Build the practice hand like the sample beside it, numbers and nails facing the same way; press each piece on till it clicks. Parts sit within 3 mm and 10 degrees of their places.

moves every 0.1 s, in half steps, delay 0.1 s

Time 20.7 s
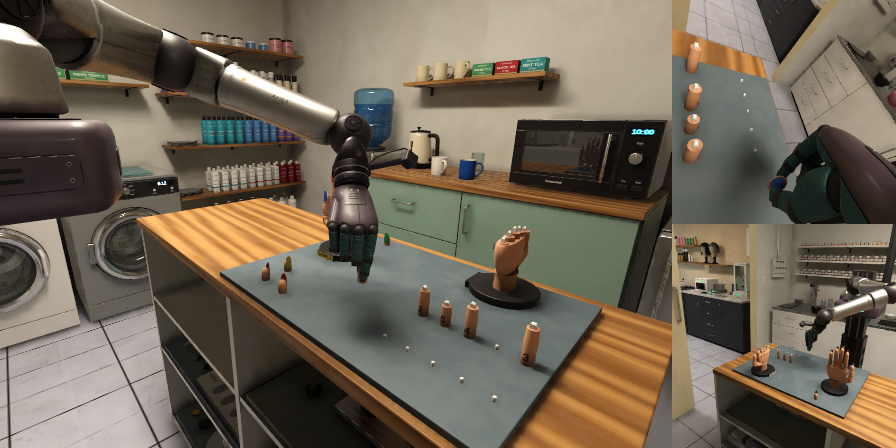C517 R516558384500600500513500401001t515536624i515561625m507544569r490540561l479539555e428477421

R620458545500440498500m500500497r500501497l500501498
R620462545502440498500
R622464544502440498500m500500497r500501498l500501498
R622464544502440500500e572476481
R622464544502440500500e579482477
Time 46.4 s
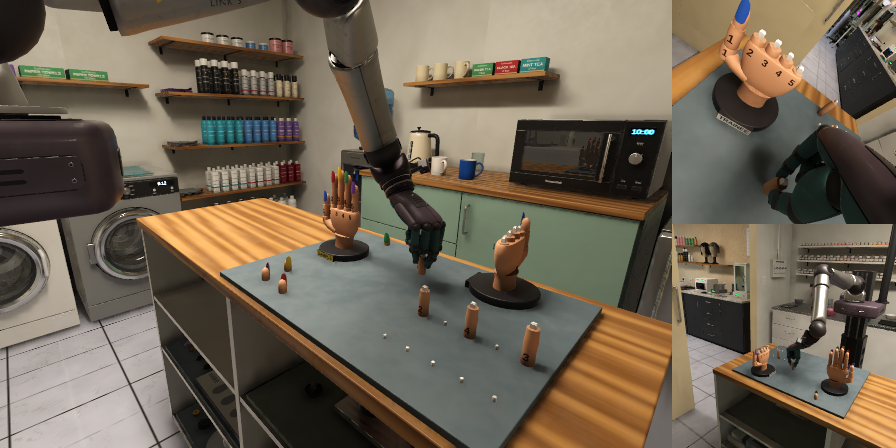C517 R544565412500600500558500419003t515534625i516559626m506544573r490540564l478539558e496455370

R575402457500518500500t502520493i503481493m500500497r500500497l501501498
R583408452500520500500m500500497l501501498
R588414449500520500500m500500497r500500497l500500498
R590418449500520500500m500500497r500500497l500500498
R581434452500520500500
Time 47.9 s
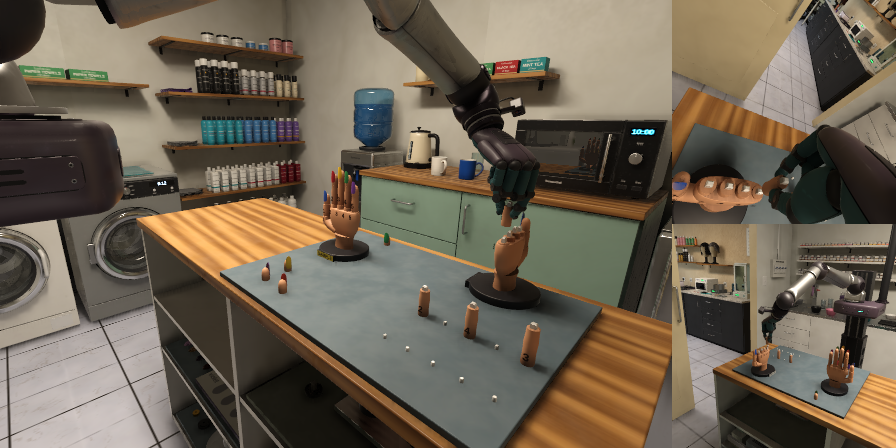C517 R573538396500600500538500407003t515534624i518559626m506546563r490542556l478542551e499455364

R496522499489510496500
R494526501491510496500
R496522501
R498514498
R497510496500500500500
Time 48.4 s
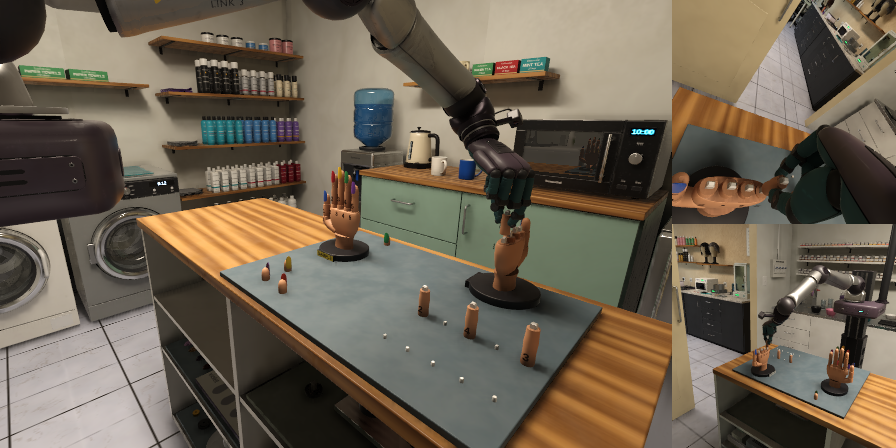C517 R573543396502600495533494406003t516534624i518559626m506546563r490543556l478542551e499461368

R498508498
R498508498
hold
hold
hold
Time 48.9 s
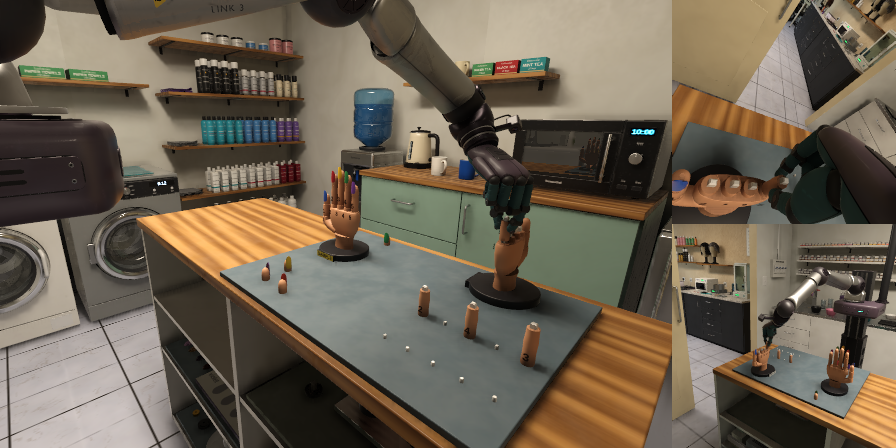C517 R572545396502600495533494406003t516534624i518559626m506546563r490543556l478542551e499462368

R498502498t504523491i502477490
R498506498t506533485i505468483
R498516498t506534483i505466481
R496522501t506534483
R494528499
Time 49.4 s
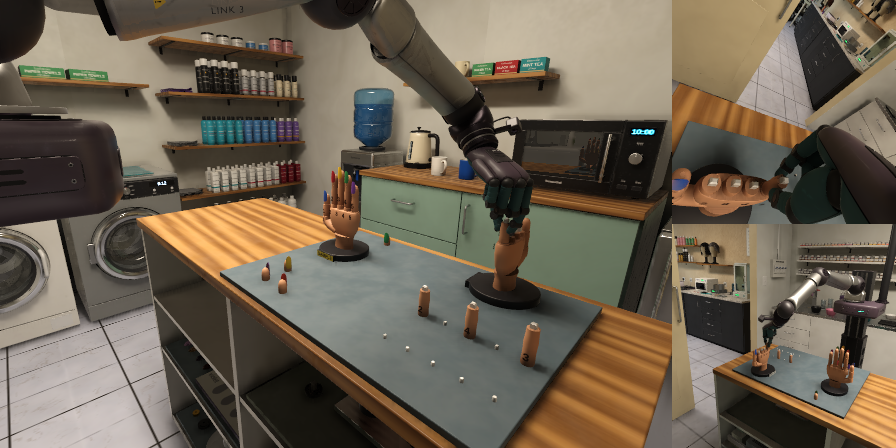C517 R573546396502600495533494406002t516535624i516559625m506545563r490543556l478542551e499463368

R492534499
R492538499t504534484i507466482
R492538499
R492538499
R492534499
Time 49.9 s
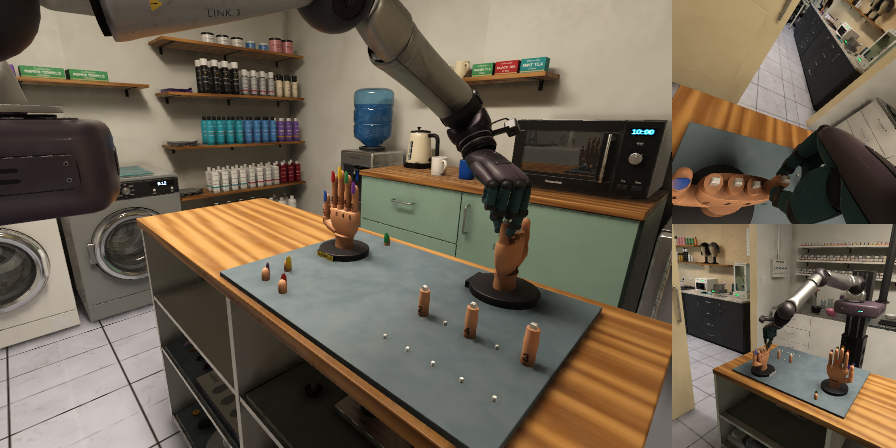C517 R573547396504600495533494406001t515536624i516560626m506545563r490543556l478542551e499464369

R492520499
R494506499
R494502499
hold
hold
hold
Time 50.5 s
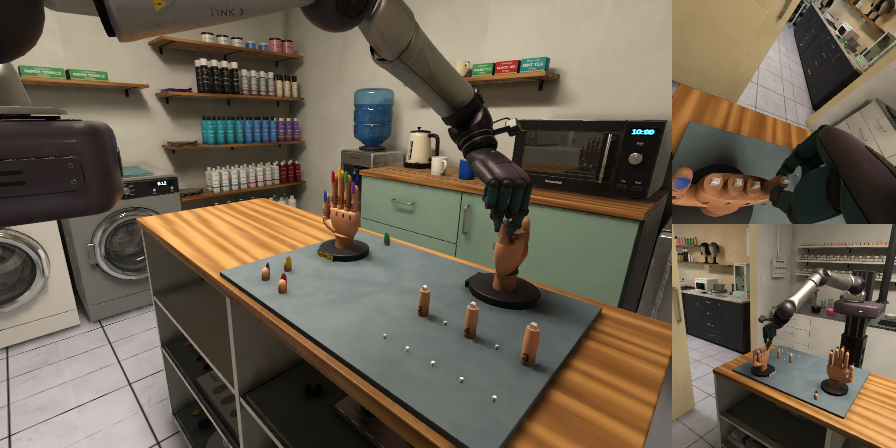C517 R573546396503600495533494406002t515536624i516560626m506545563r490543556l478542551e499463368

R493502497t502518494i503481493
R494500499t499500500i500499500
R494496499t500498500i500502500
R492492499500498502500t500496500i500504500
R487490496500486502500t500490499i500509499m500500502r500499502l500499501
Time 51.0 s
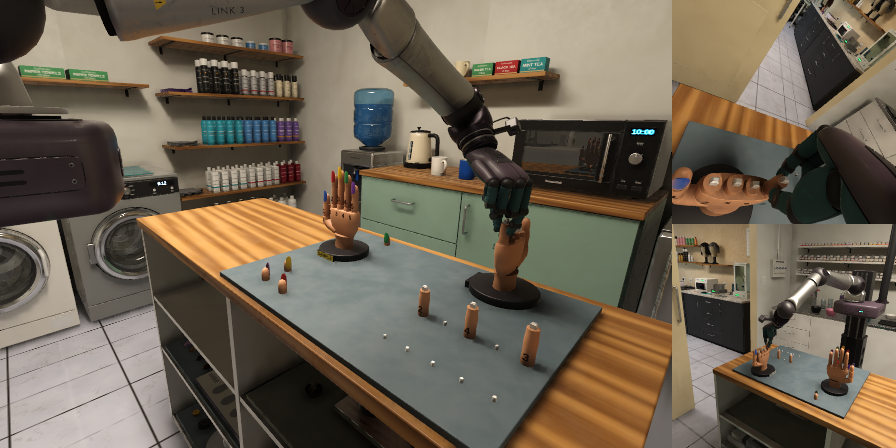C517 R572546396502600495533494406004t515534624i516562626m506545563r490543556l478542551e499463368

R482488491500470500500i499509499m500498507r501497503l500500503
R471492487502448500500t499493500i499505499m500499505r500499505l500499504e496412454
R462500481502430500500m500499508r500499503l501497504
R453506478502418502500i500498500m500499504r500501505l501498505
R449510479500412502500m500499504r500499505
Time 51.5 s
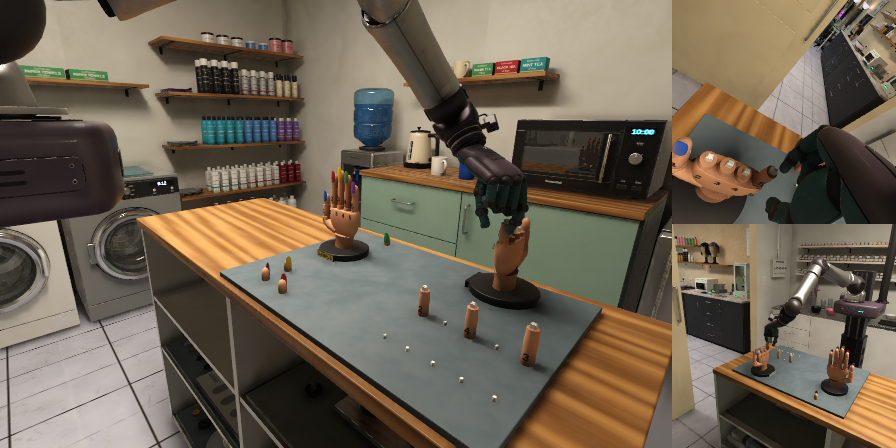C517 R567545394504600496563495423018t515524624i515570625m506544570r490541561l478540556e497444357

R448512481501410504500t500501500m500500502r500499505
R448514481501410504500r500500502l500500502
R447514479501410504500m500501502r500500501
R447514479503410504500
R448516481503410504500
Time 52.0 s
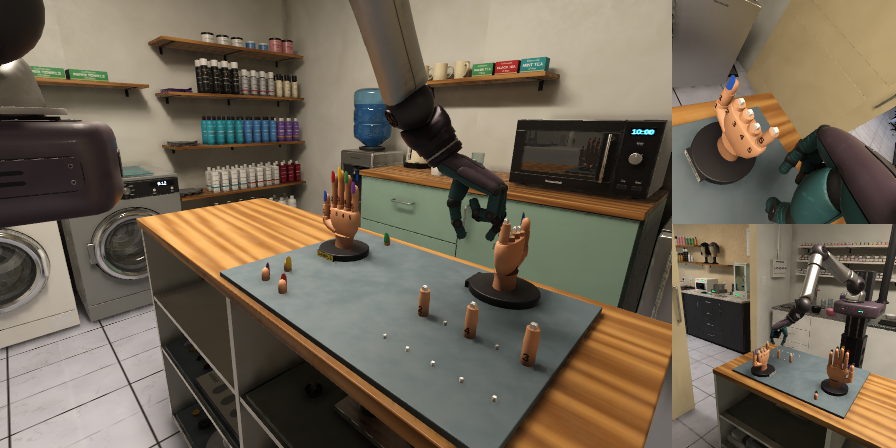C517 R556548390503600499598496483016t515525624i515569625m506543574r490540566l478539560e493429343

R448518481501412504500e498488423
R450518481500412502500e504504410
R450520481500410502500e506516401
R452522481500410502500e508528403
R452526481500412502500
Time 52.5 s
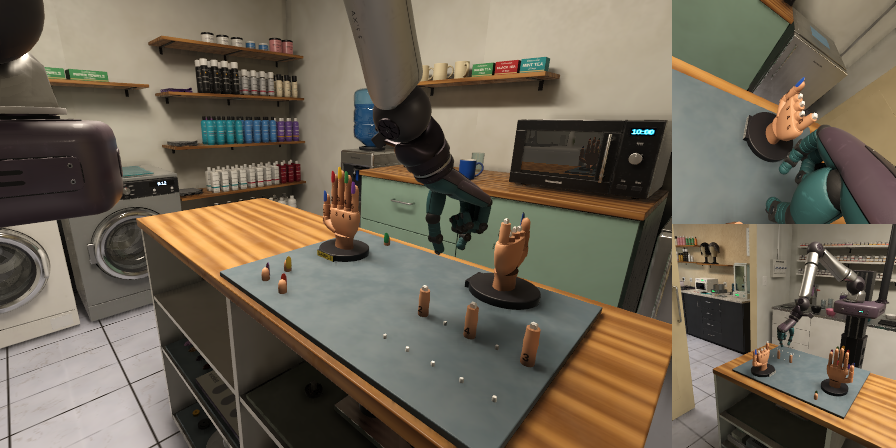C517 R546551386502600500589499545017t515525624i515569625m506544574r490540566l478539560e493428328

R460532483500424502500
R469538487500440502500
R482538493500462500500
R491532498
R498520498
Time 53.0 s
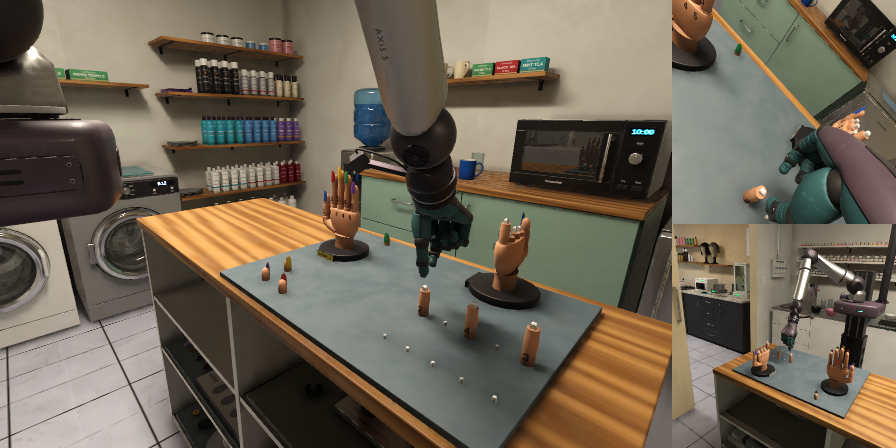C517 R537560383500600500552500586017t515525624i515569625m506544574r490540566l478539560e496439313

R498508498
hold
hold
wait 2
R498498502
hold
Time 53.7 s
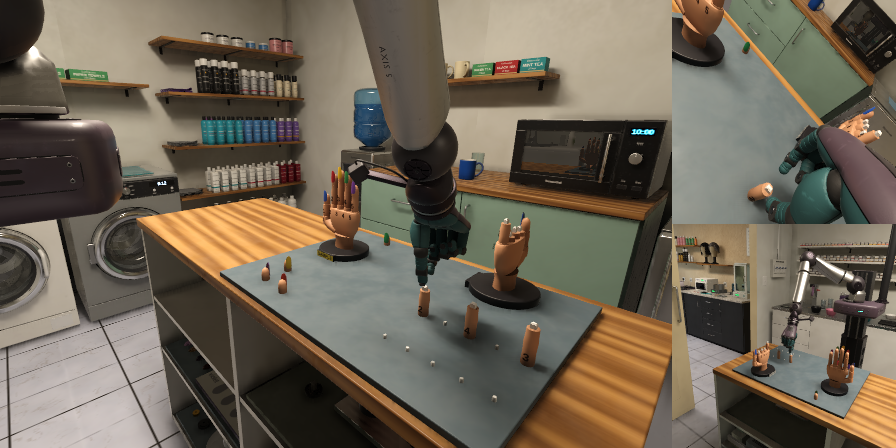C517 R537562383500600500551500586017t515525624i515569625m506544574r490540566l478539560e496440312

hold
hold
R500512498
R500526498
R500540498
R500542500500500500500
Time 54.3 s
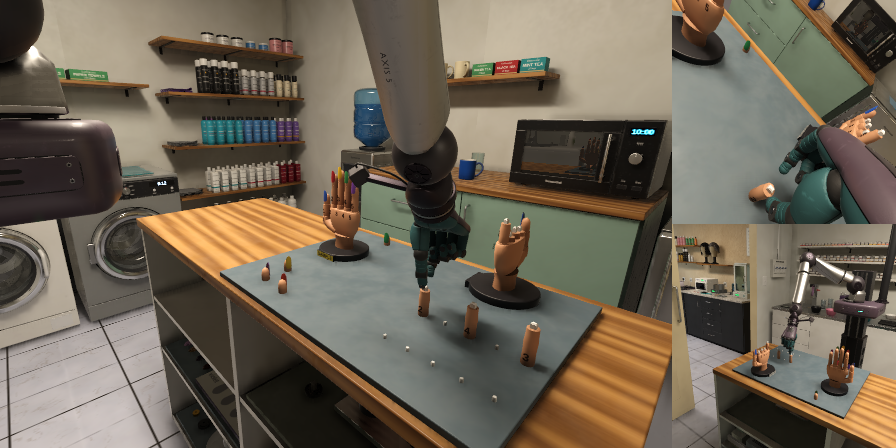C517 R537565383500600500551500586017t515525624i515569625m506544574r490540566l478539560e498444311

R498536500
R496526501
R498514498
hold
hold
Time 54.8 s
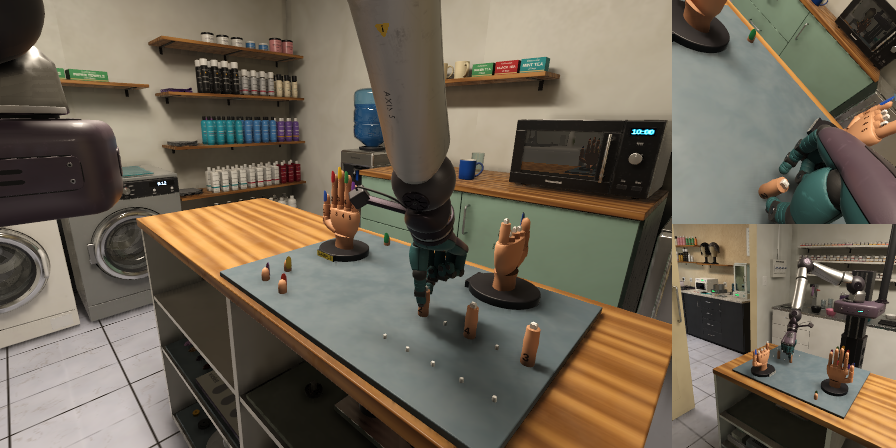C517 R537571383500600500551500586017t515525624i515569625m506544574r490540566l478539560e500449311

hold
R498502500t500504500i500496500
R498504500
R498504500t500504500i500496500
Rt500504500i500496500
Ri500496500
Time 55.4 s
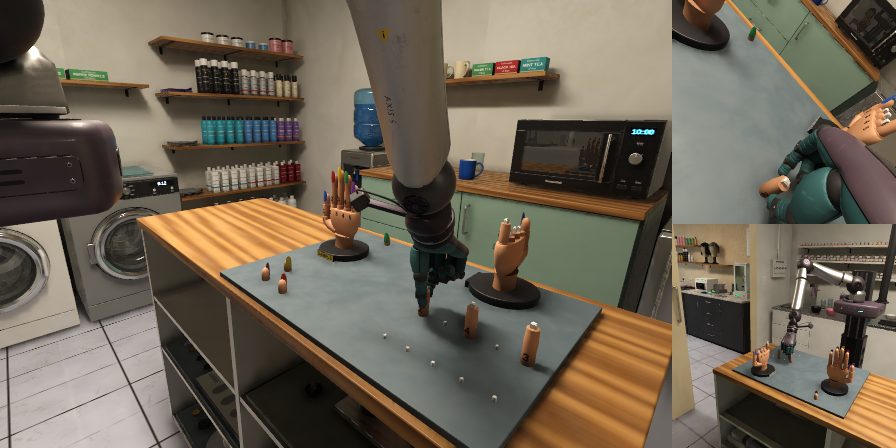C517 R537572383500600500551500586011t515529624i515565625m506544574r490540566l478539560e500450311

R498496500t500503500i500496500
R496486501t500503500i500495500
R498472500t500504500i500495500
R500450502500504500500t500501500i500499500
R509428504500510500500t501507498i501493497m500500499r500500499l501500499
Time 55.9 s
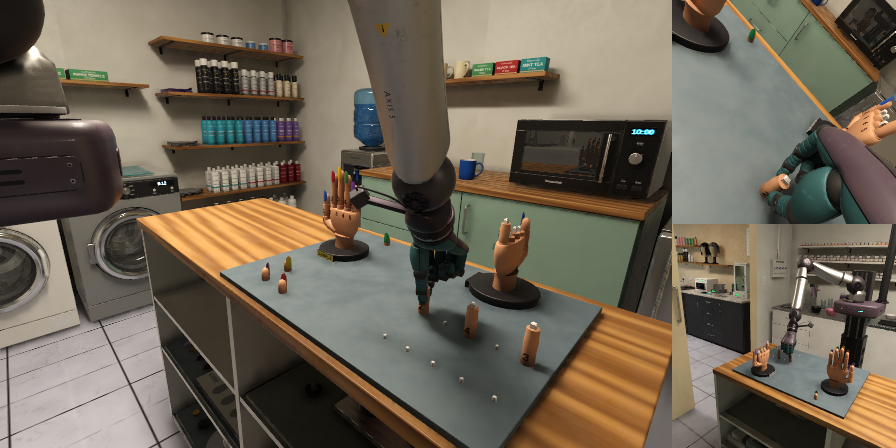C517 R537569383500600500551500586006t515532625i515561626m506544574r490540566l478539560e499446311

R527406515500528500500t501514495i502486494m500500497r500500497l501500497
R545396524500546500500t502518493i503483493
R562398535500558500500m500500497r500500497
R568410536498564500500t502518494i503484494m500500497r500500497l501500497
R563424535498562500500m500500497
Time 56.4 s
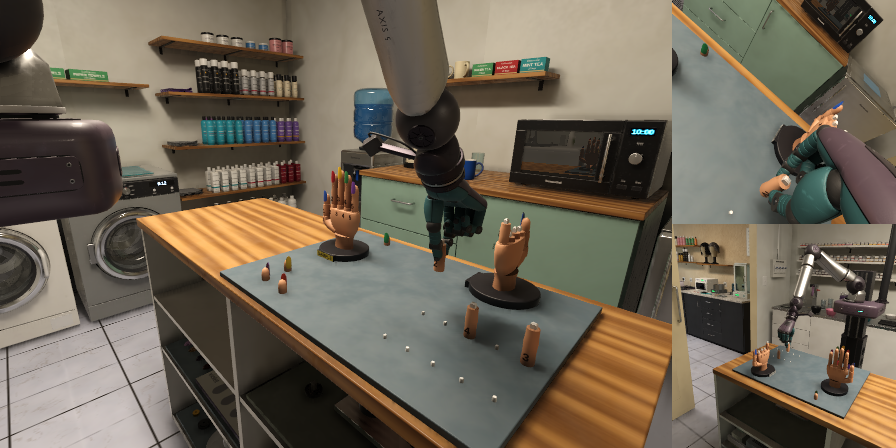C517 R546549387499600500574501567003t515533624i516559625m506544571r490540563l479539557e490424333

R557438532500554498500m500500497r500500497
R550448527500548498500m500500497r500500497l500500498
R549454523500546498500
R551452525500548498500t502517494m500500497r500501497l500501498
R552452529498550498500e419564678
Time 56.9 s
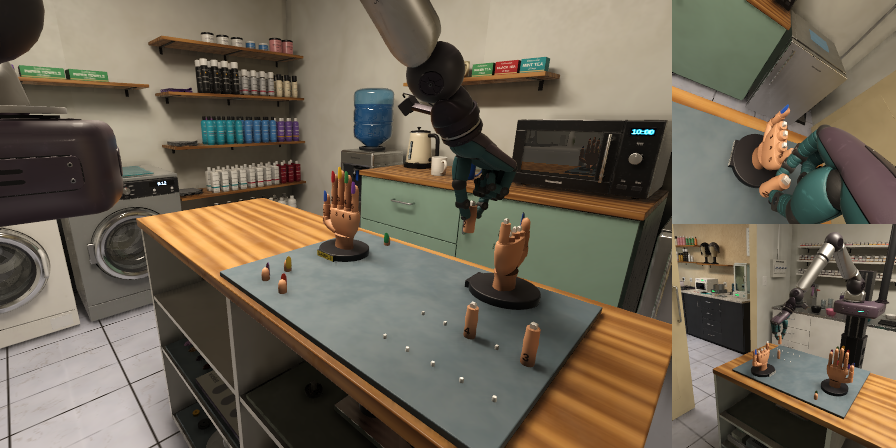C517 R558537393499600500594501535003t515533624i516559625m506544567r490540559l479539553e478419365

R556452530498552498500m500500497l500501499e431586655
R567452532498562498500
R578452534498572498500m500501498r499501499l500501499
R581464542498576498500
R579480540498576498500
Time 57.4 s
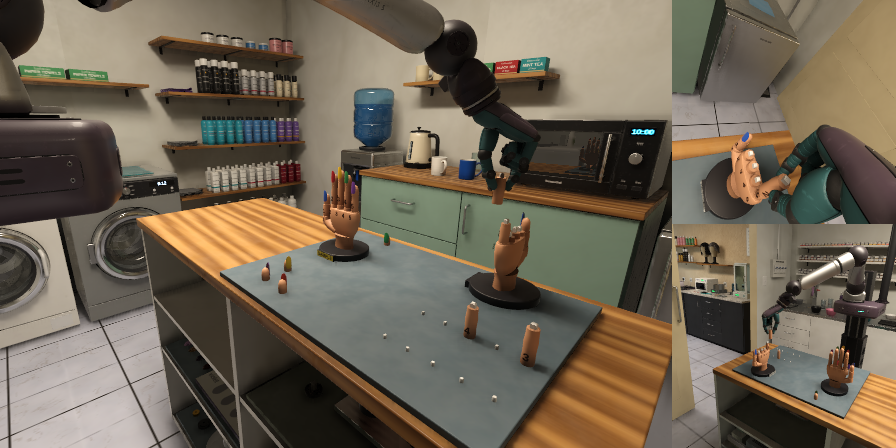C517 R572527401499600501600501491004t515533624i516559625m506545564r490541557l479541552e464440400

R560516529500562498500r500502499l500501499
R539552515500542498500
R519562505500522498500
R506548501
R502526500502502500500
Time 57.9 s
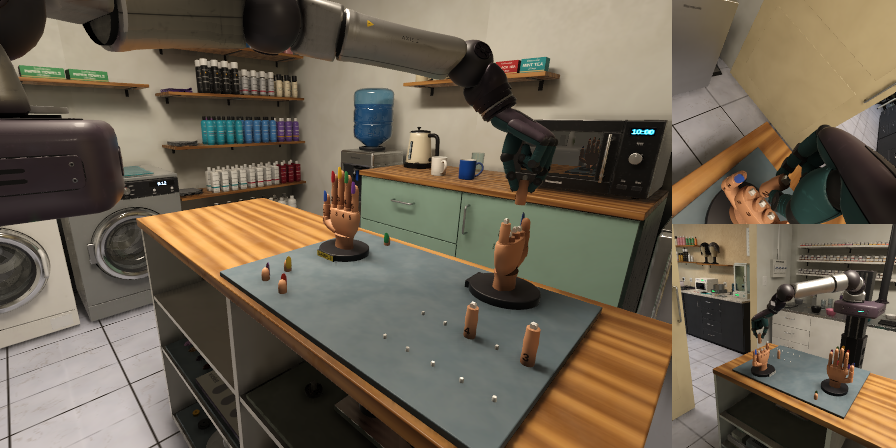C517 R585533408500600499587500450004t515533624i516559625m506545563r490543556l478542551e474467402

hold
hold
R499498496
hold
hold
